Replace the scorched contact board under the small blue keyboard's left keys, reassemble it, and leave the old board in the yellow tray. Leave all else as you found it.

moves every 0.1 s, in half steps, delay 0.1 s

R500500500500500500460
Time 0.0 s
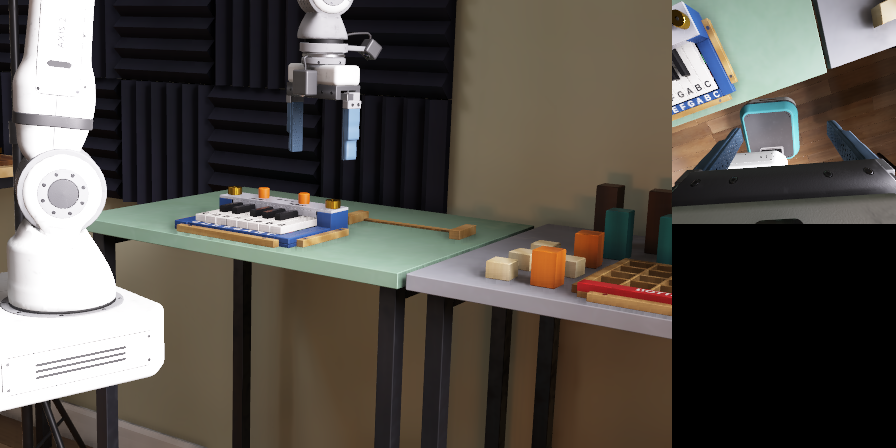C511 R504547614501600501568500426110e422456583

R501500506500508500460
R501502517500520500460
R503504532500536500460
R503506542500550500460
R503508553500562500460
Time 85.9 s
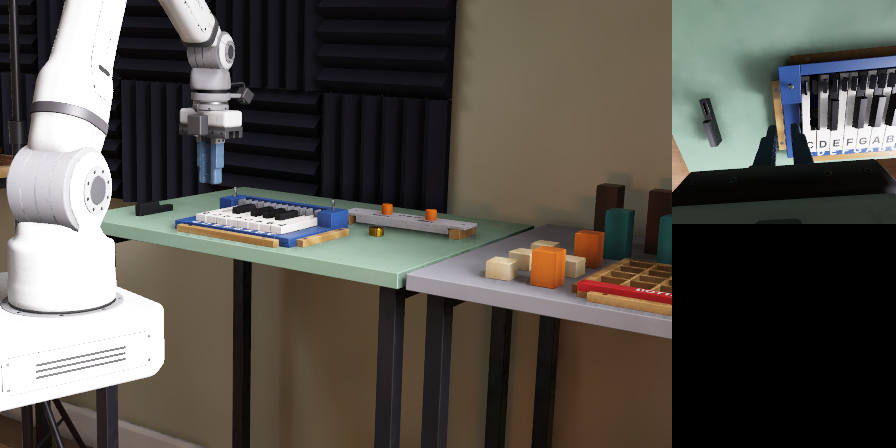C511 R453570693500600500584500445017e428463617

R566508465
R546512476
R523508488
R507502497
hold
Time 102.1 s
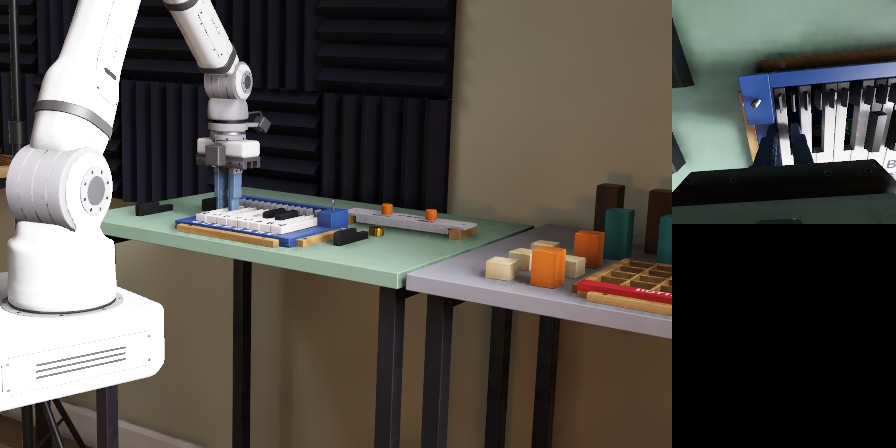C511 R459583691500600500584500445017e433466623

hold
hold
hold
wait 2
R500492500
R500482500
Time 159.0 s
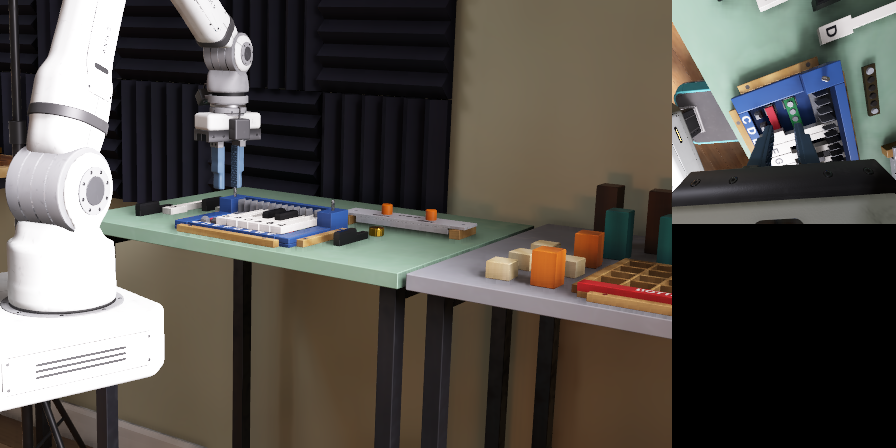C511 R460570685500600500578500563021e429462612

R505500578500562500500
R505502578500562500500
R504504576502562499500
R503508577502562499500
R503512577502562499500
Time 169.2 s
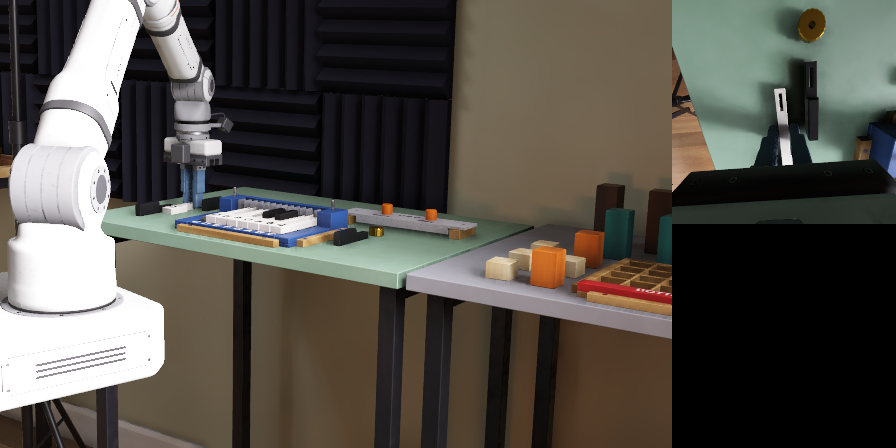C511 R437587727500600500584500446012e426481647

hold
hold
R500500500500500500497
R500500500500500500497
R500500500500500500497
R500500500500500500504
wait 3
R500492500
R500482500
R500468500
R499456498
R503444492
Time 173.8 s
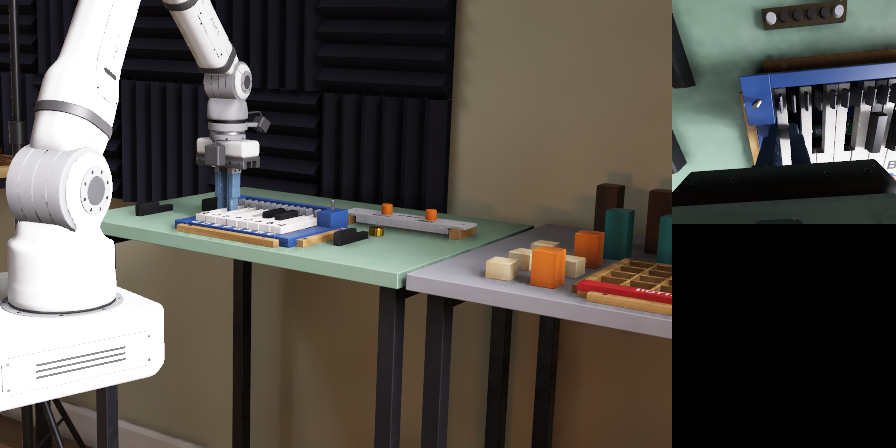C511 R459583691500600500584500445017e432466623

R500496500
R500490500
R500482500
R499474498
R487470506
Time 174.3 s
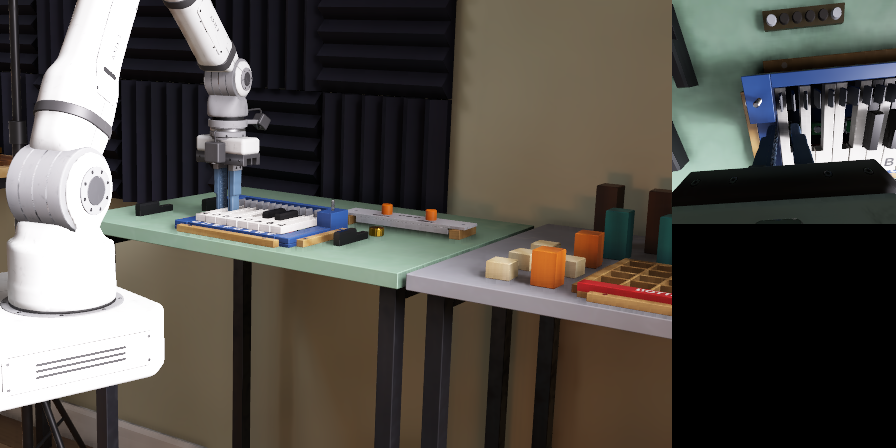C511 R459581691500600500584500445017e432466622

R464470518
R439474530
R423480538
R413488541
R410494543
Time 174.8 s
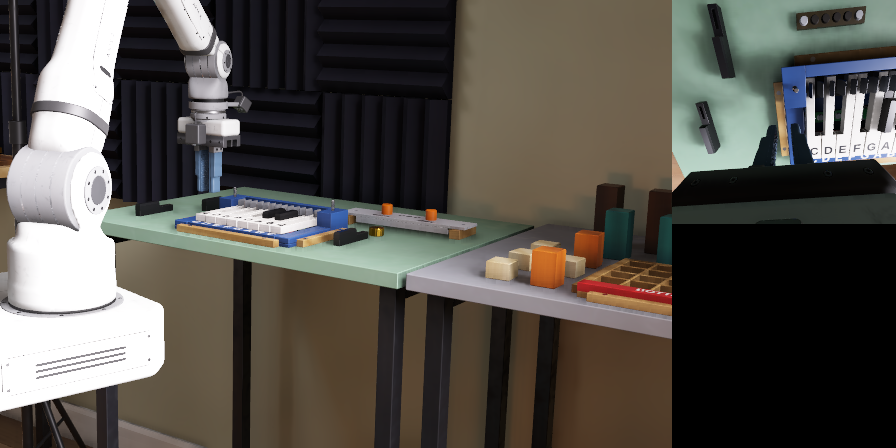C511 R447574697500600500584500445017e427465621

R412498542
R416502543
R426508536
R444512526
R466510517
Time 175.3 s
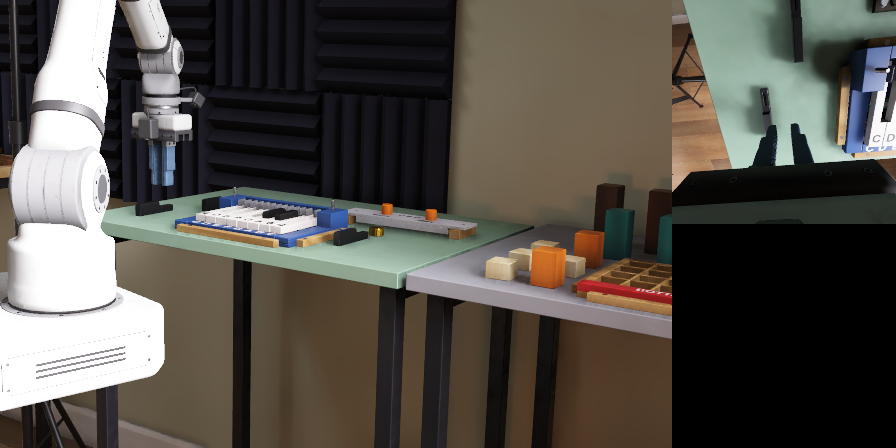C511 R426574707500600500584499445017e419468628

R486504508
hold
hold
hold
hold
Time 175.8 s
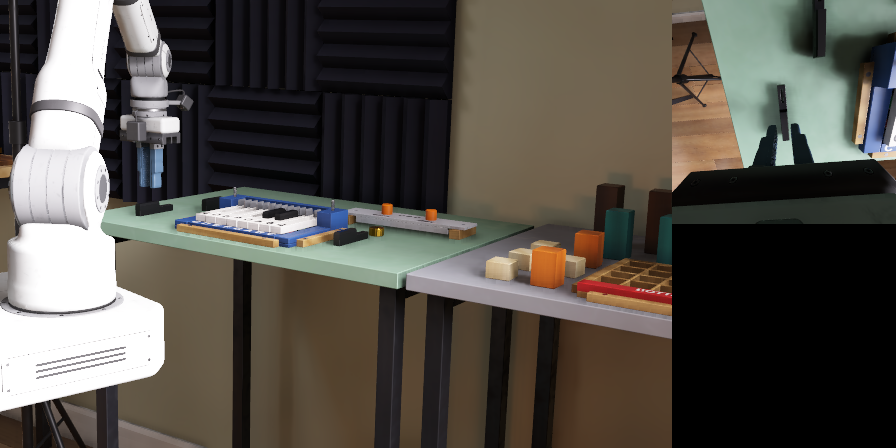C511 R420575710500600500584500445017e418469630

R500510500
R500522500
R500530500500498500500
R500532500
R500528500
R500522500
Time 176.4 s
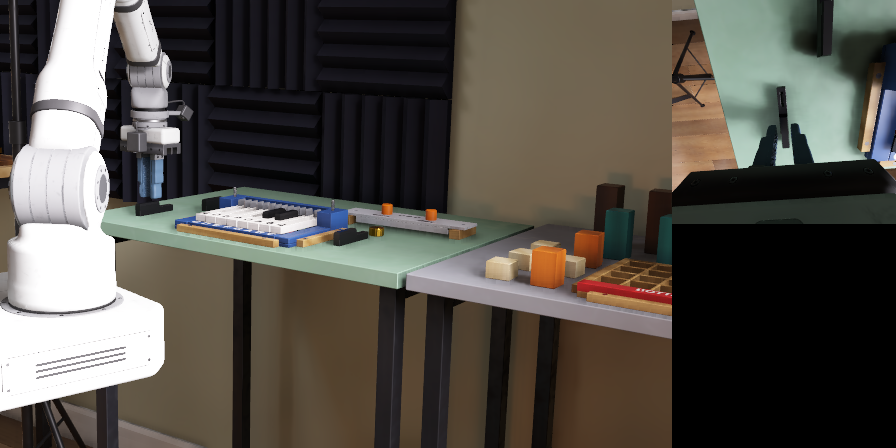C511 R420581710500600500584500446017e418470633

R499512498
R500504500
hold
R500500500500500500491
hold
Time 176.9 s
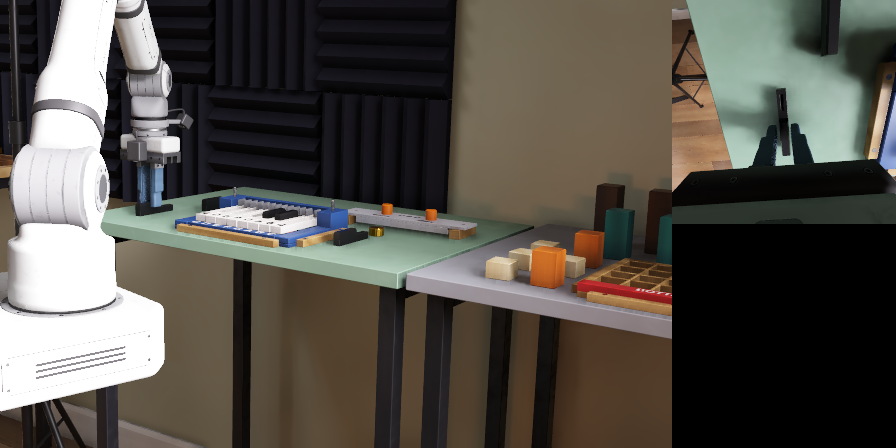C511 R420584710500600500584500446017e418471634

hold
R500500500
hold
R502500499500500500497
R502500499500500500497
R500500500500500500497
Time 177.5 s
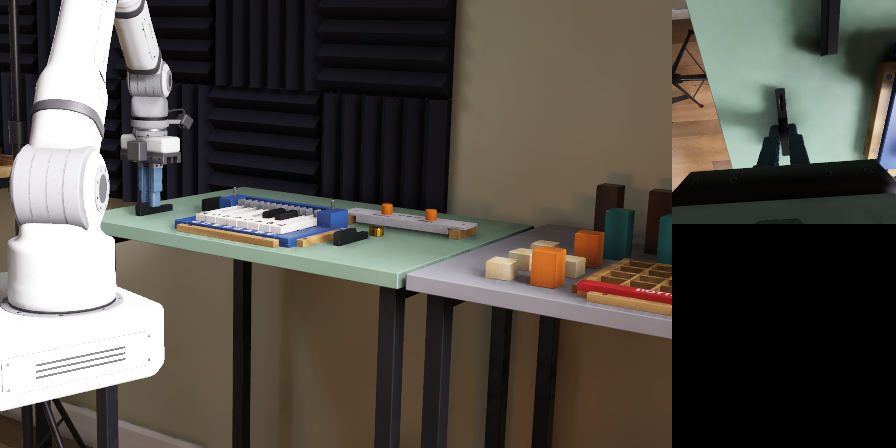C511 R420584710500600500584500446011e418471634

hold
R500498500
R500488500
R502476499
R512458493
R527444486
R549440477
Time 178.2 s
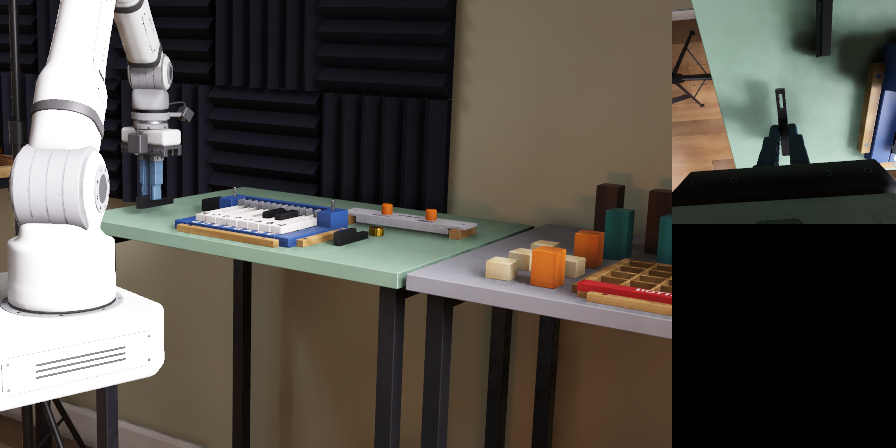C511 R421579709500600500584500446011e418469631

R566446467
R579458462500502500500
R585468459
R587478459
R588488456
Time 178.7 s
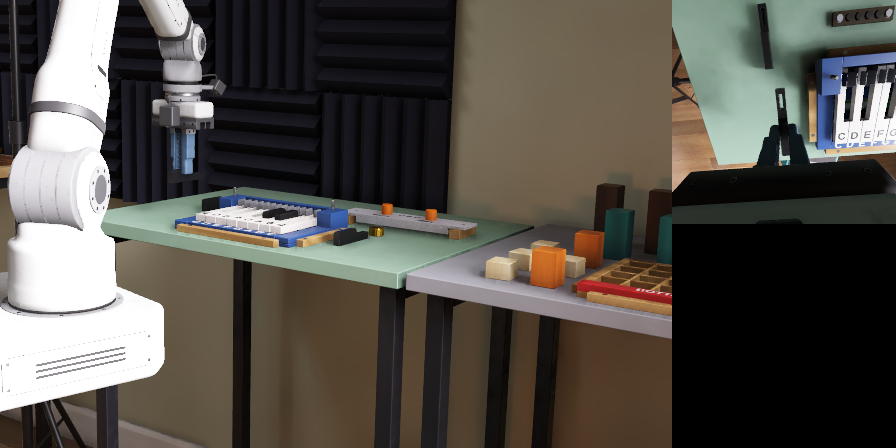C511 R439567701500600500584500445011e424464620

R586502457
R579516462
R558526473
R536530482
R517520493
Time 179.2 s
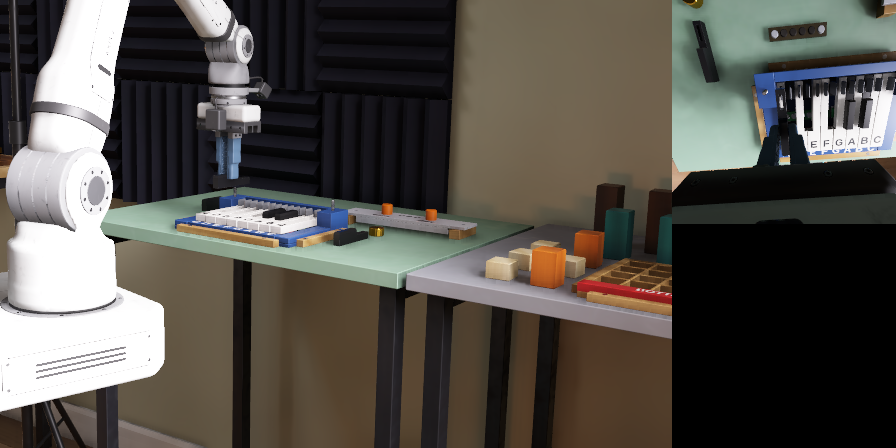C511 R460568690500600500584500445011e430463615

hold
hold
hold
R500510500
R500522500500502500500
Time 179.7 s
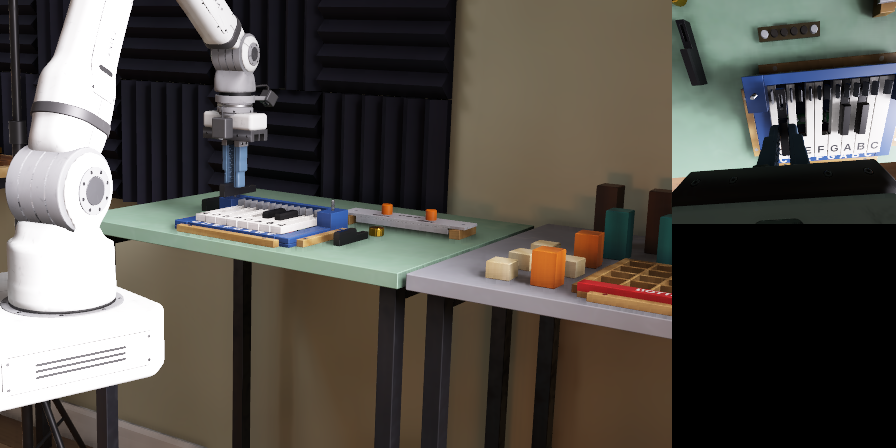C511 R462571689500600500584500445011e431463616

R500528500
R500526500
R500526500
R500526500
R500518500
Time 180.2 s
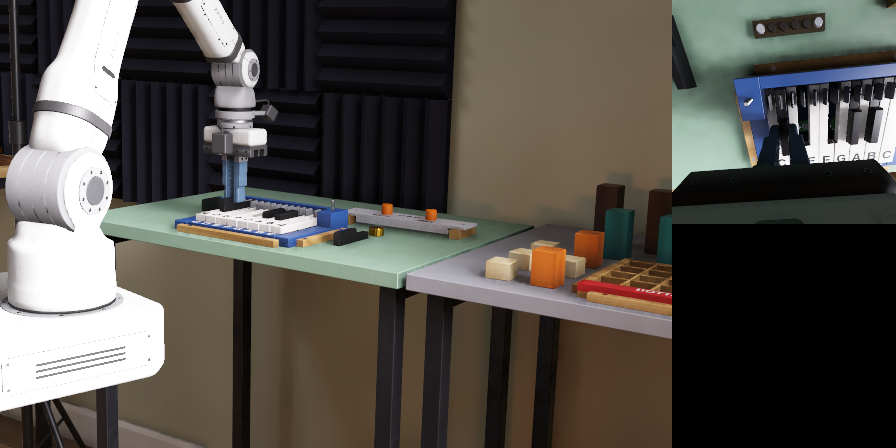C511 R462578689500600500583500445011e433465619

R500510500
hold
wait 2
R500500500500500500506
hold
hold
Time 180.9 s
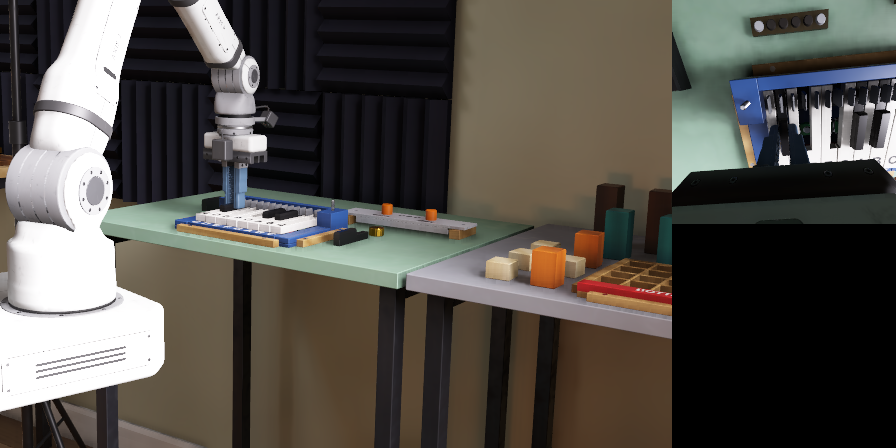C511 R462580690500600500583500445011e433466621

hold
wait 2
R499496498
R499490498
R500480500
R500470500
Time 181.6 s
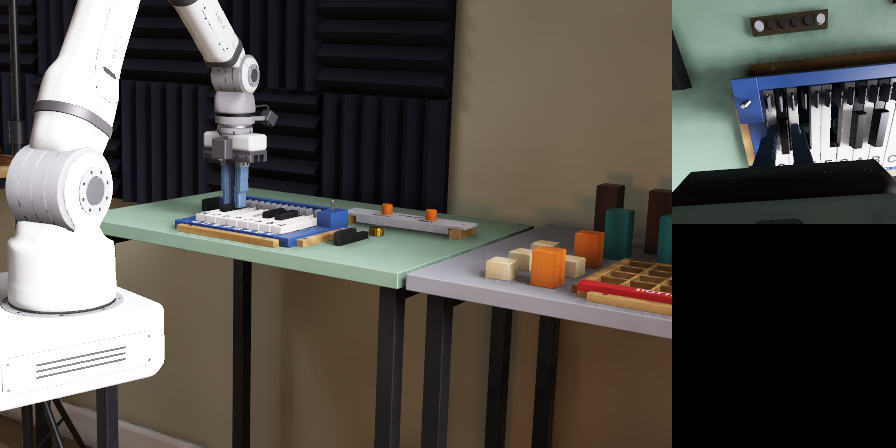C511 R462580689500600500583500445017e433465620

R496464511
R488458529
R481464556
R472474577
R467488590
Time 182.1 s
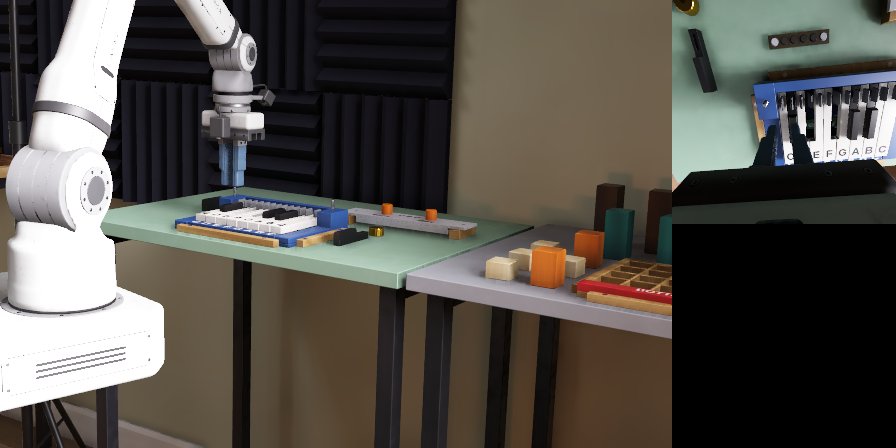C511 R460570696500600500583500445017e431465620

R466500593
R468510592
R468520588
R472526573
R481530552
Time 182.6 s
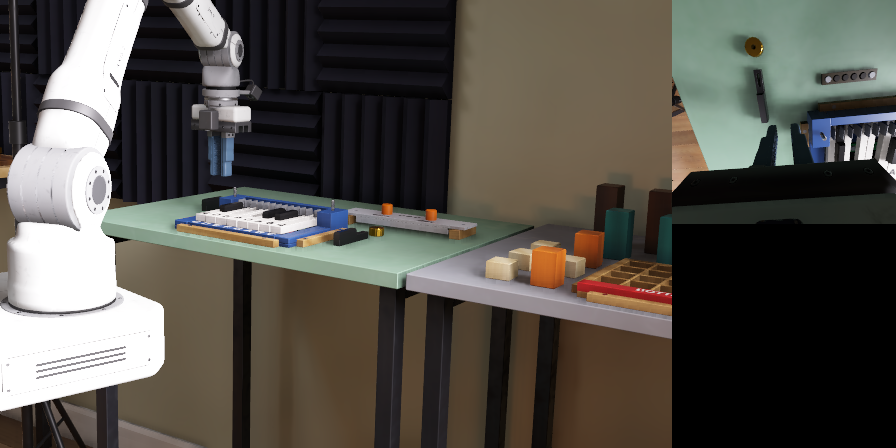C511 R451571720500600500583500445017e430475637

R489522531
hold
hold
R501500497500498500500
R500502500
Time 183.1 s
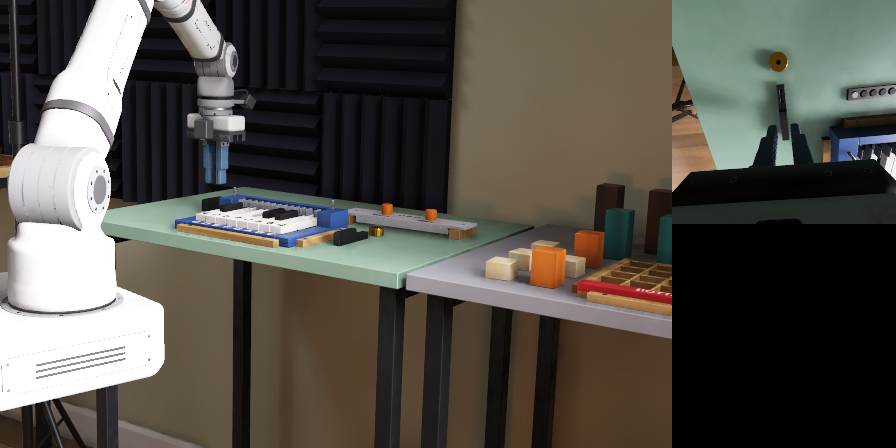C511 R448575728500600500583500445017e430479644

hold
R500504500
R500514500500498500500
R500524500
R500532500
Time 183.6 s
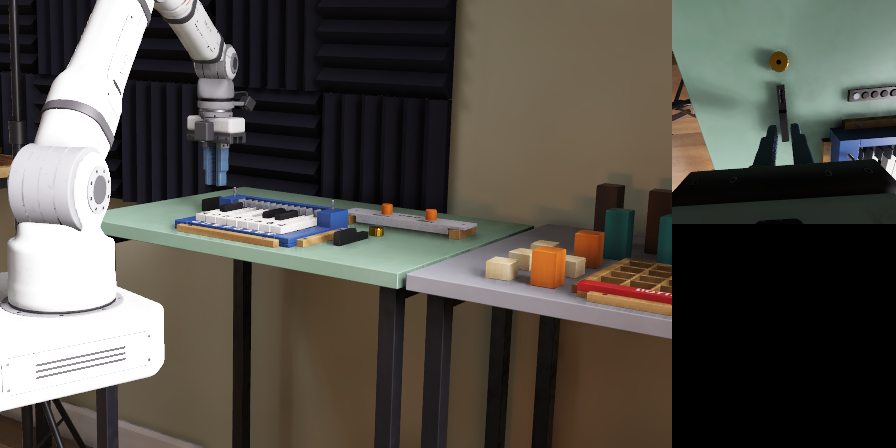C511 R448577728500600500584500446017e430480645

R500530500
R500524500
R500516500
R500510500
hold
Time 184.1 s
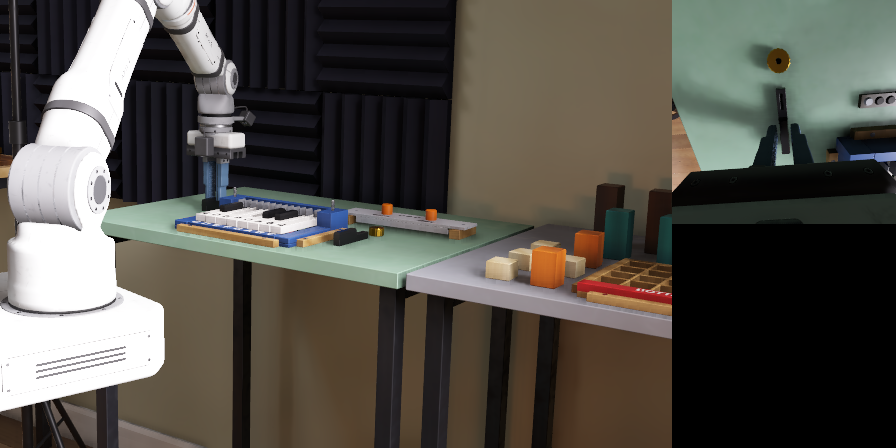C511 R448584728500600500584500446017e431482647

hold
R500498500500500500491
R500500500
hold
hold
hold
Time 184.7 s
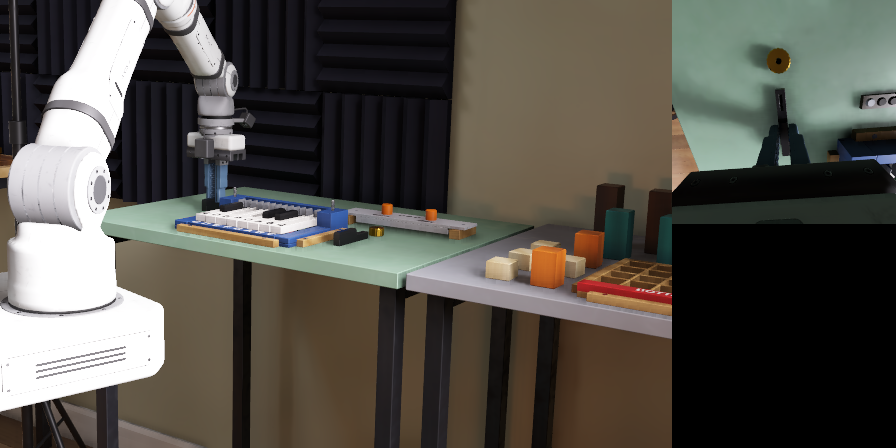C511 R448584728500600500584500446011e431482647

hold
R500488500
R501474497
R505456487
R512444473
R523440451
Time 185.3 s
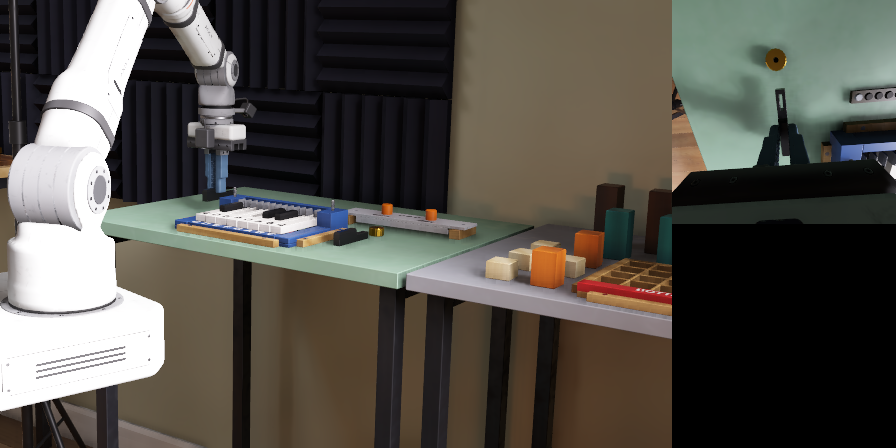C511 R449578726500600500584500446011e431480645

R532446432
R538458421
R540468415500502500500
R541478413
R540488411
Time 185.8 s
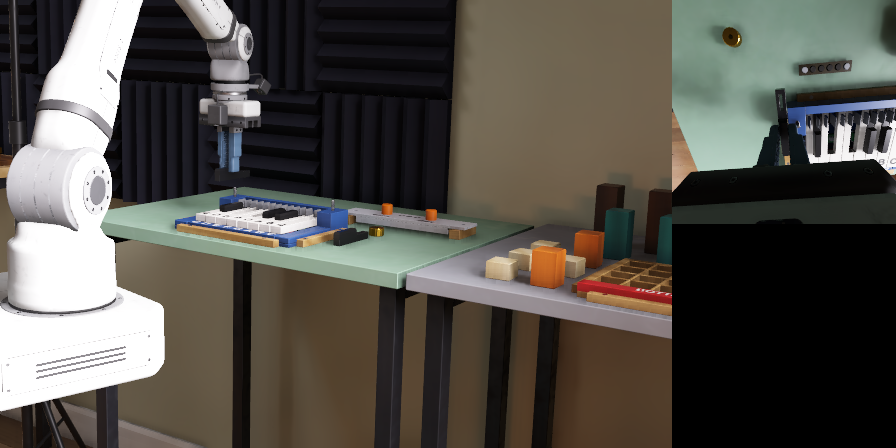C511 R458566706500600500584500445011e431469628

R539504414
R536516421
R528526442
R517528464
R508520483
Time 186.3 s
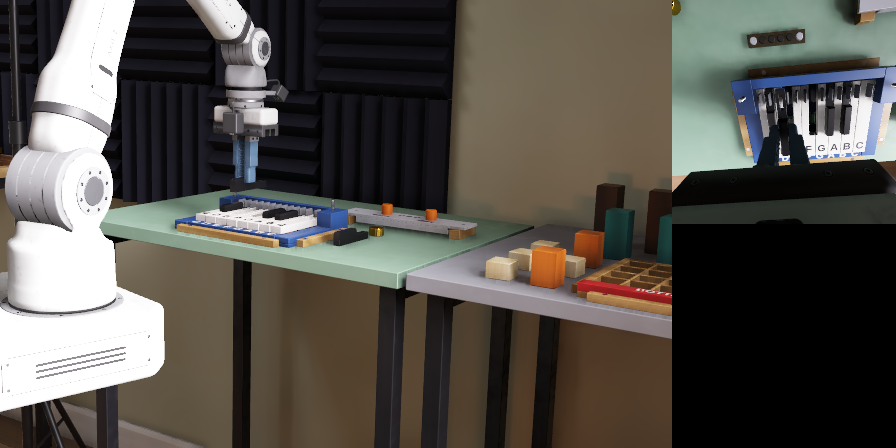C511 R468569687500600500584500445011e432463615

hold
hold
hold
R500512500500502500500
R500522500
R501528502
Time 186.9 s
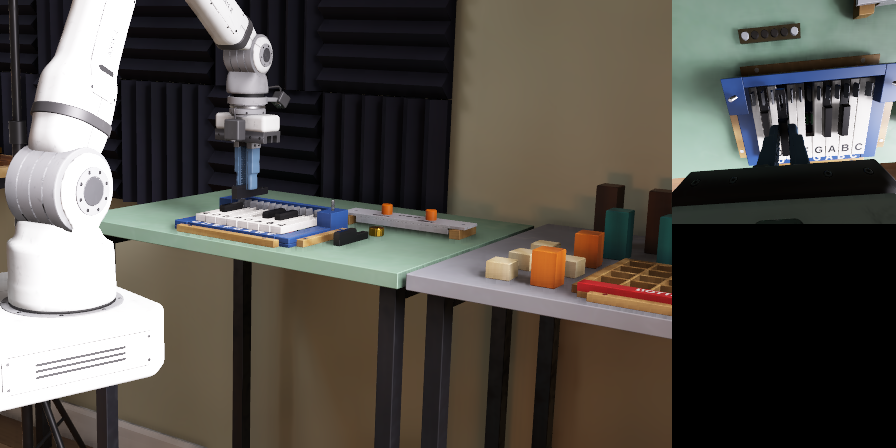C511 R468572686500600500584500445011e433463615

R500526500
R500526500
R500526500
R500520500
R500510500
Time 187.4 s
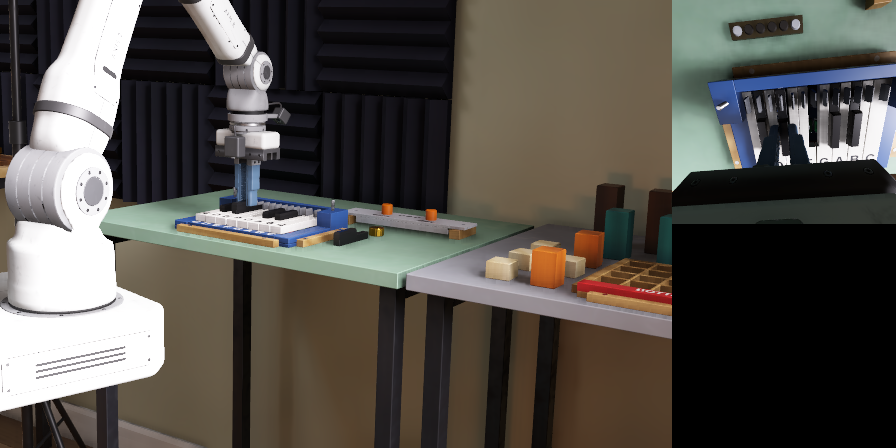C511 R468579686500600500583500445011e435465619

hold
hold
R500502500500500500506
hold
hold
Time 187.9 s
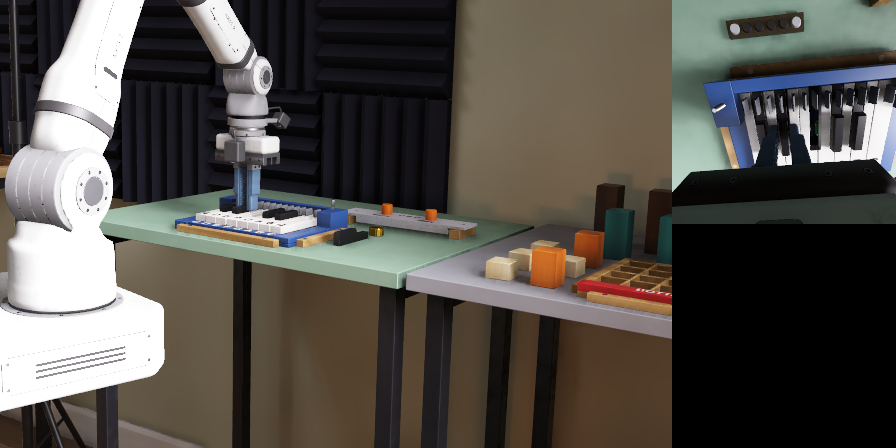C511 R468581686500600500583500445017e435465619

hold
R500494500
R500490500
R500482500
R500474500
R511470491
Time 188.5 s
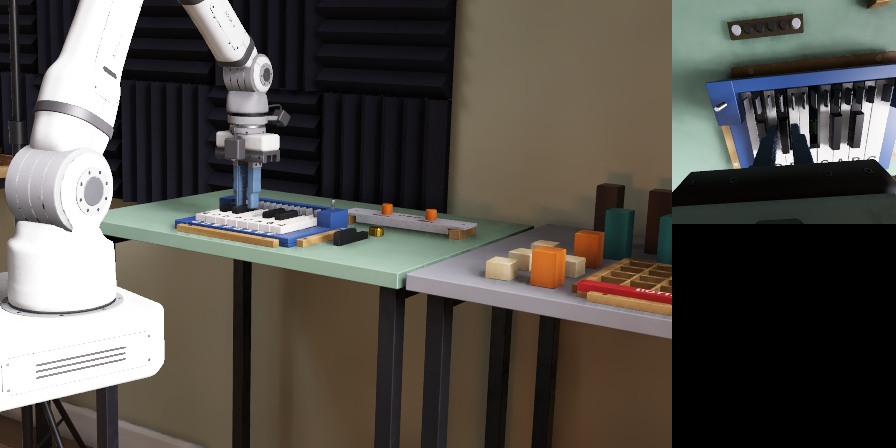C511 R468579686500600500583500445017e435465618

R534470477
R558476462
R573484451
R581492446
R584496442
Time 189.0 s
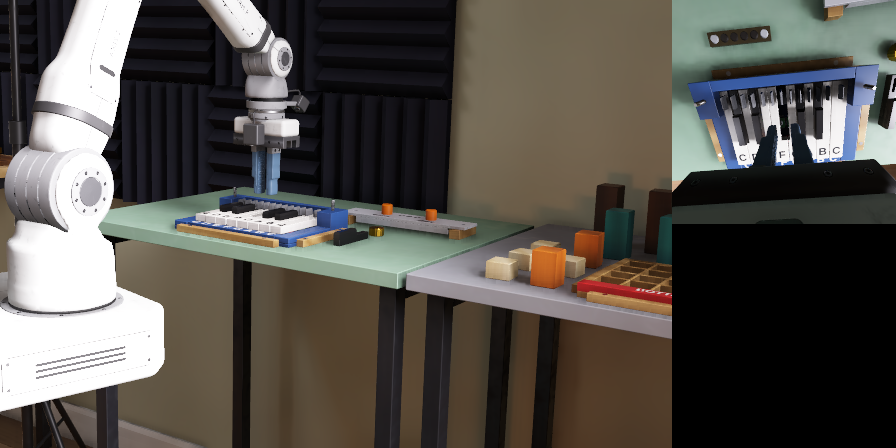C511 R479572679500600500583500445017e437463612

R585500444
R585502444500500500500
R583506445
R581510446
R570514455
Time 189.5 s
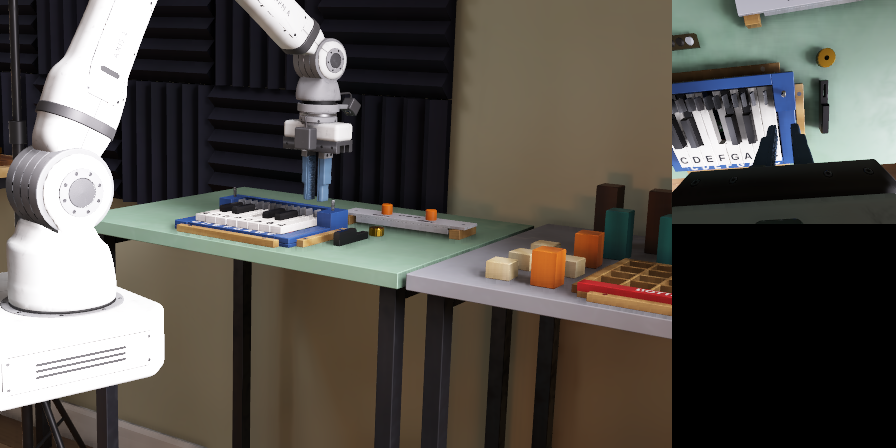C511 R502572663500600501583501445017e445464608

R553516466
R530512478
R511506491
hold
hold
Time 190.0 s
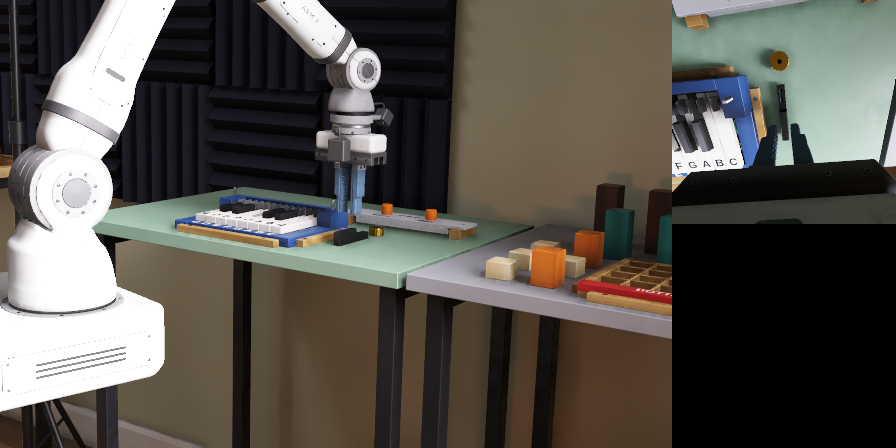C511 R514575655500600500583500445017e452466608

hold
hold
R500510500500498500500
R500520500
R501528502
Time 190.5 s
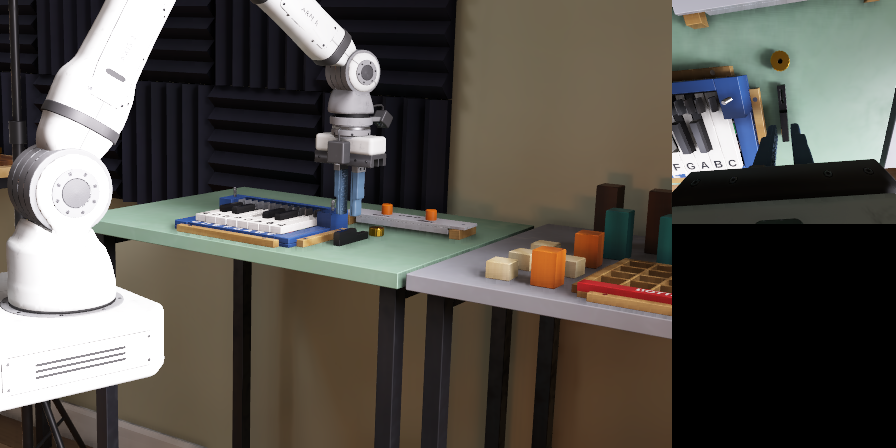C511 R514577655500600500584500445017e452466608

R500530500
R500528500
R500522500
R500512500
R500506500
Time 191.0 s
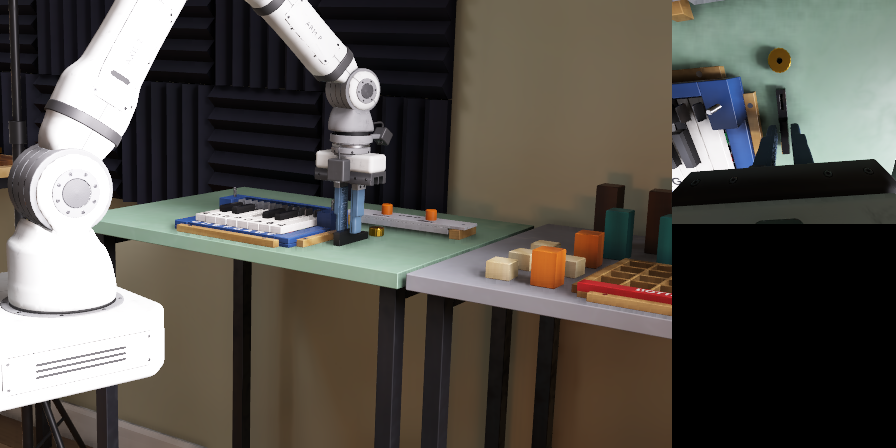C511 R514583656500600500584500445017e455468610

hold
hold
R500498500500500500491
hold
R500500500
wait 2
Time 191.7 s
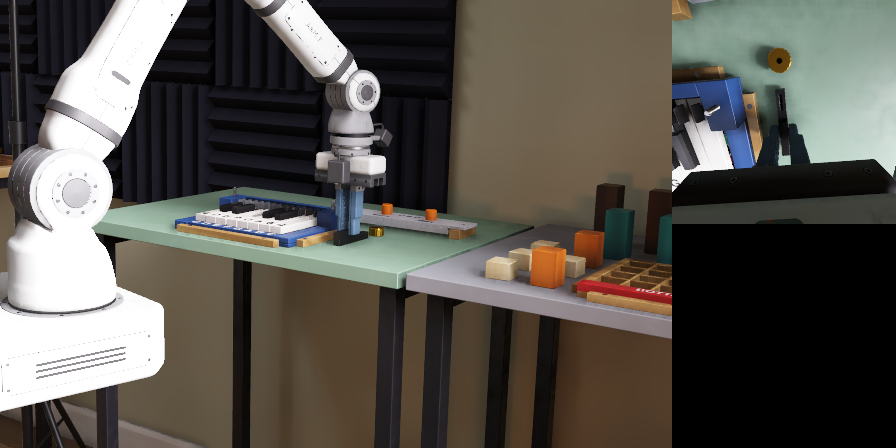C511 R514584656500600500584500445011e455469611

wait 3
R500492500
R500482500
R500468500
R498458501
R490450507
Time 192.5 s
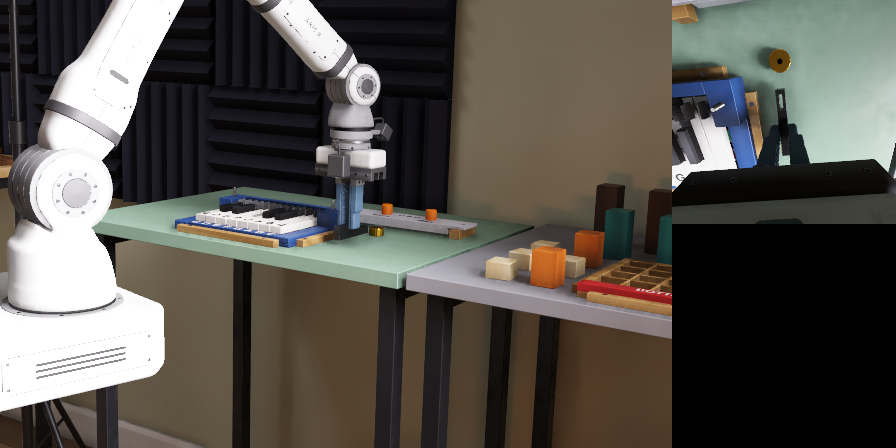C511 R514581656500600500584500445011e454468609

R476444515
R455446528
R439454539
R427466549
R424476550
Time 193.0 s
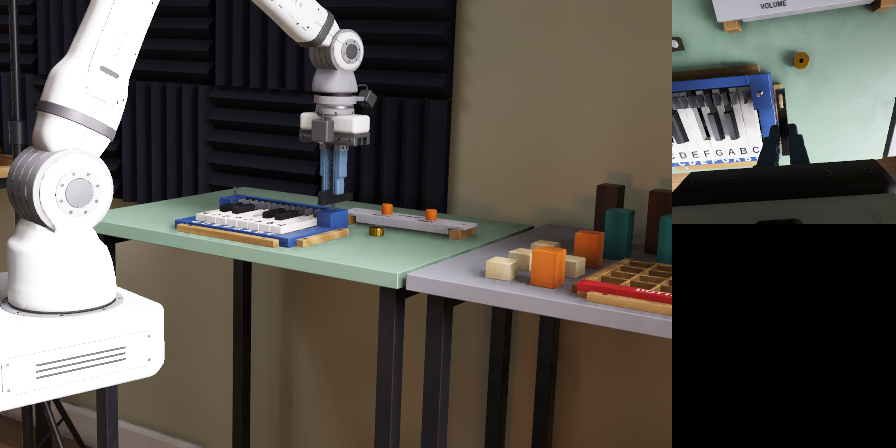C511 R505567661500600500584500446011e445463606

R422488551
R422498551
R425512549
R432524544
R451530532
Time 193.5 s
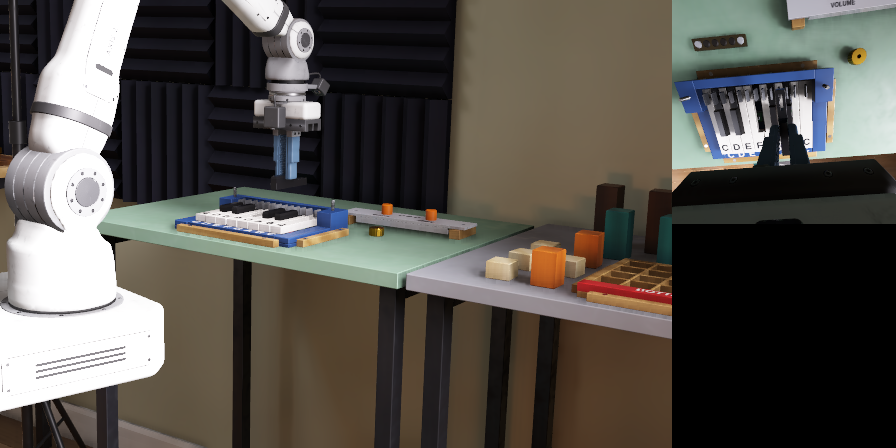C511 R485565675500600500584500445011e436462609

R469530520
R487520510
hold
hold
hold
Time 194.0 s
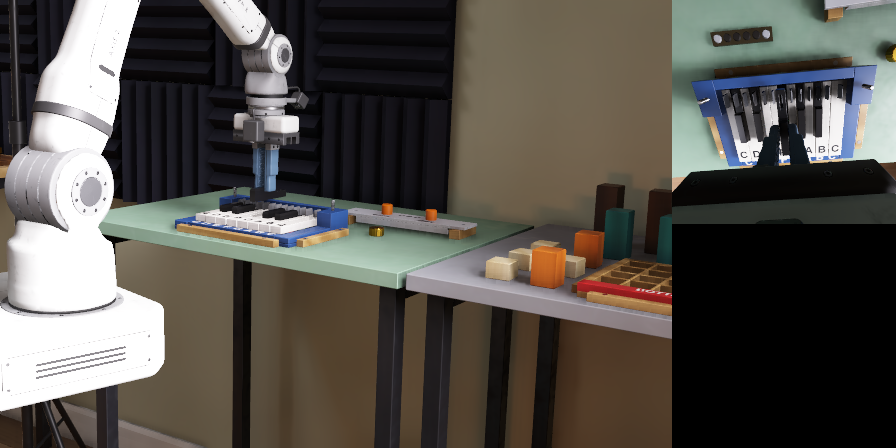C511 R477571680500600500584500445011e436463613

hold
R500510500500502500500
R500522500
R500528500
R500528500
R500528500
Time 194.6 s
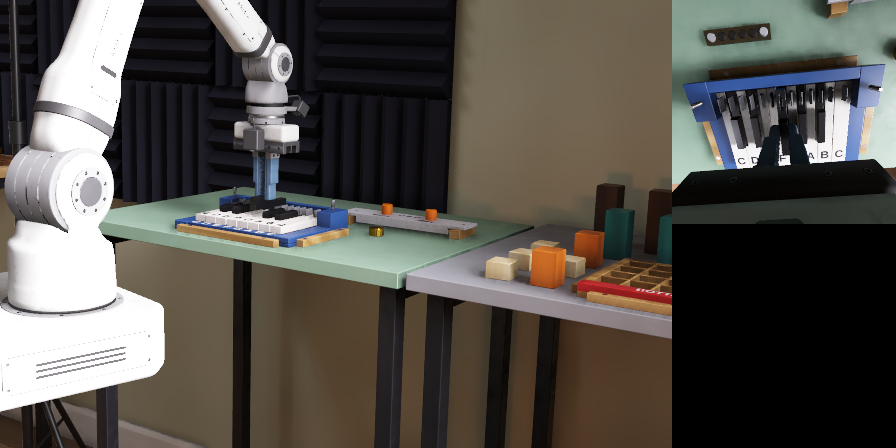C511 R477575680500600500583500445011e437464614

R500526500
R500518500
R499508498
R500502500
hold
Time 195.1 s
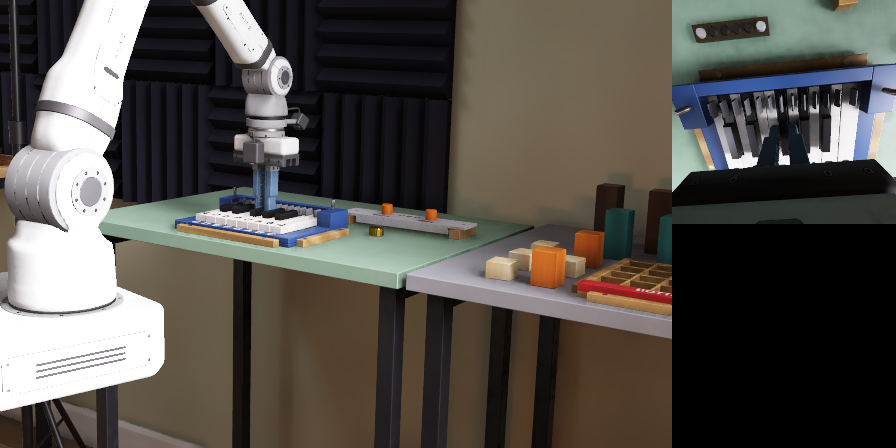C511 R477580680500600500583500445011e438465617

hold
R500502500500500500506
hold
hold
hold
R499496498
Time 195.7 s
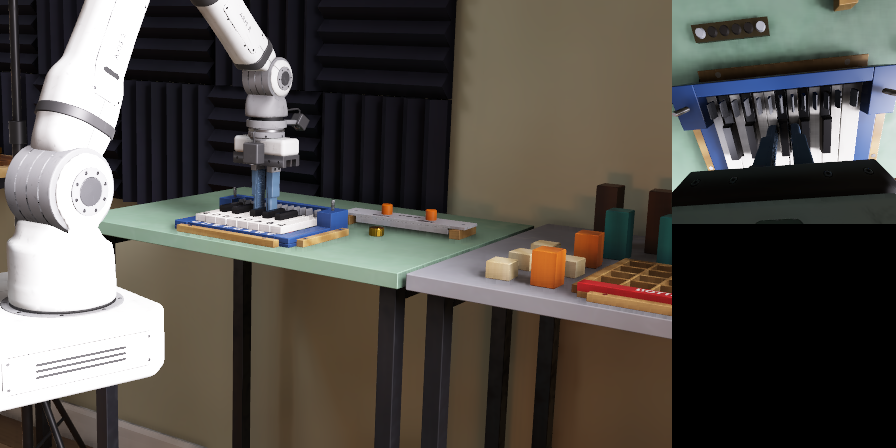C511 R477580680500600500583500445017e438465617

R500490500
R500484500
R500476500
R512472502500490500540
R535470505500476500540
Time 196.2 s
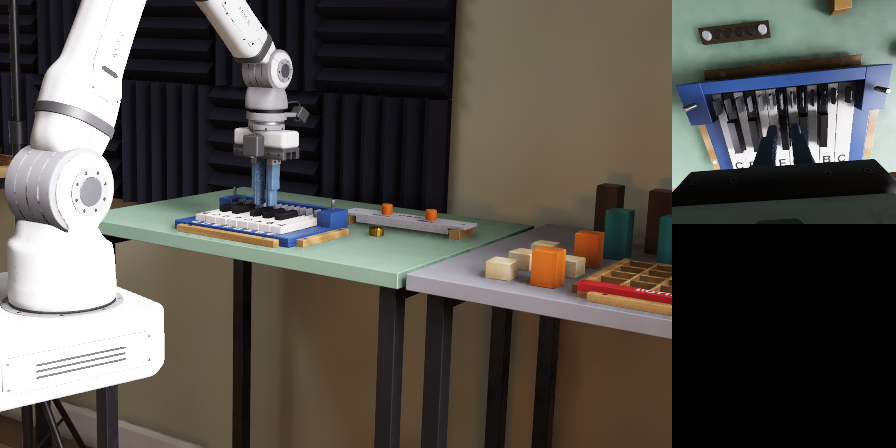C511 R477576680500600500584500445017e437464615

R556474509498460501540
R573480512500448500540
R580486514500442500536
R584490514500438500500
R584492514500438500500
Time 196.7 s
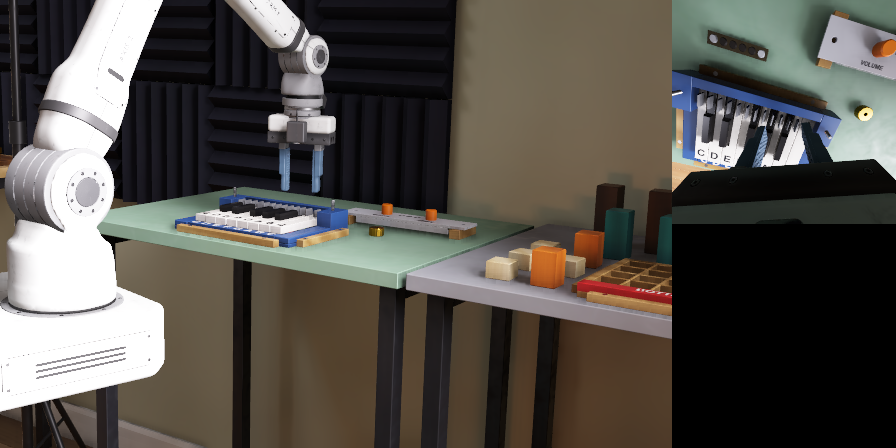C511 R494571683500600500599500486049e444467617

R584494514500438500500
R584496514500438500500
R582498515500438500500
R582500515502438499500
R584502514502438499500
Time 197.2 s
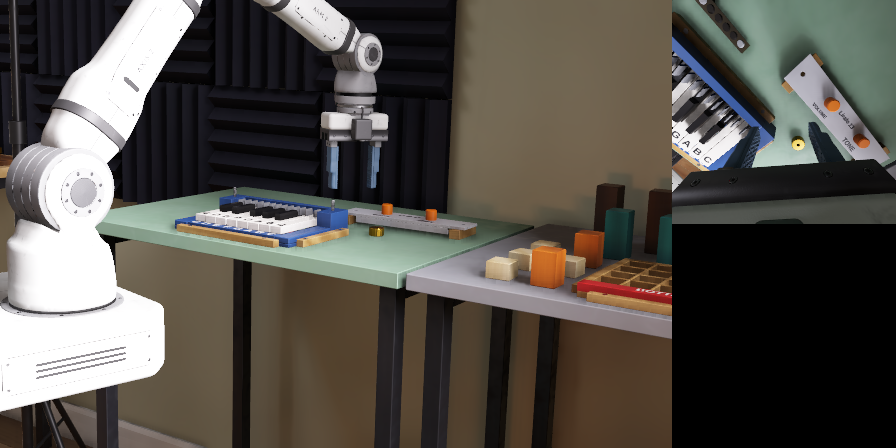C511 R517569687499600500591501542063e457475624

R582506515500440500500
R580510514500442500500
R568512512502450499500
R553512506502462499500
R530510504500476500500
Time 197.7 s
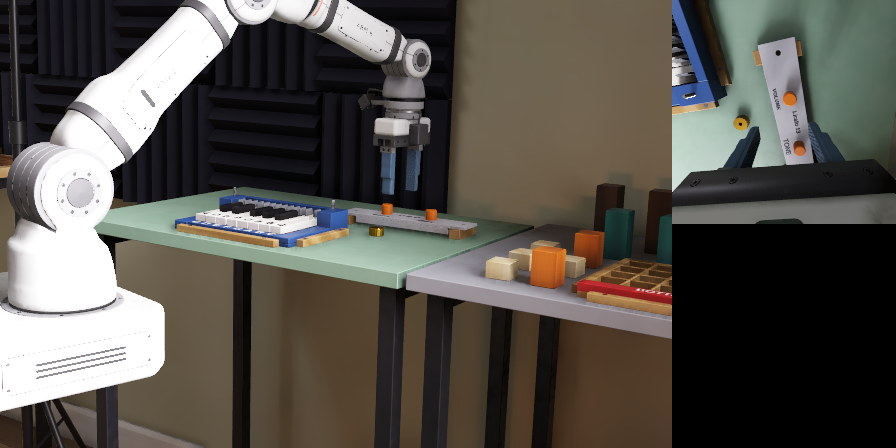C511 R538572690499600500558500581063e470488630

R512506502499490498500
R503500501
R500498500
R500500500500500500500
R500506500
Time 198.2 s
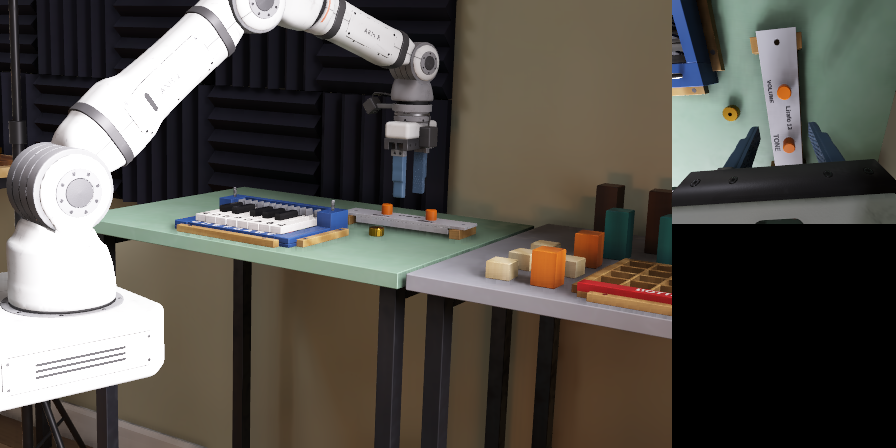C511 R541573691500600500552500586063e473491631

R500518500
R500530500
R500538500
R500536500
R500530500
